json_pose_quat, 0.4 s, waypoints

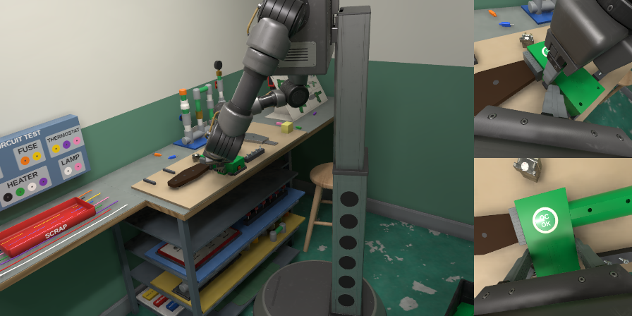R 415 -145 59, 16 -7 -98, -39 -92 0, 79. L 409 -82 64, 28 -73 -63, -93 -36 0, 0. Base. Camera -134 1411 797, 27 -87 -41, -96 -26 -8
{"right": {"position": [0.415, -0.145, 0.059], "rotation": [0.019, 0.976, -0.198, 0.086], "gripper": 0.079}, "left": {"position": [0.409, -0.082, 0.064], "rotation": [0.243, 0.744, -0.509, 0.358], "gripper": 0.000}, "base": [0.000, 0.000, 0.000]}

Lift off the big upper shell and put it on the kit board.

{"right": {"position": [0.417, -0.146, 0.064], "rotation": [0.010, 0.976, -0.199, 0.085], "gripper": 0.069}, "left": {"position": [0.407, -0.081, 0.053], "rotation": [0.239, 0.748, -0.512, 0.348]}}
